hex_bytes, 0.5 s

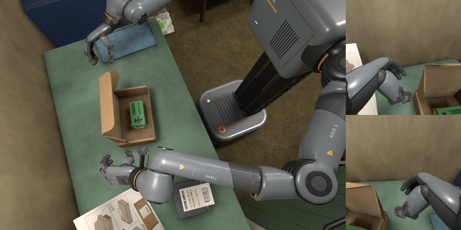R -280 664 425, 3 79 -62, -100 0 -5, 46, tips 17 16 124, 26 78 124, 6 78 125, -15 79 121. L -189 667 60, -22 78 58, 93 0 36, 46, tips 17 -15 123, 26 -78 125, 6 -78 124, -15 -78 121. Base. Camera 1657, -1 96 29, 100 1 0

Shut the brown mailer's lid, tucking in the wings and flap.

8C58978977F180780A8458008008008008008008008008008008008008B670E8857A880887282D800800800800800800800800800800800800800800800
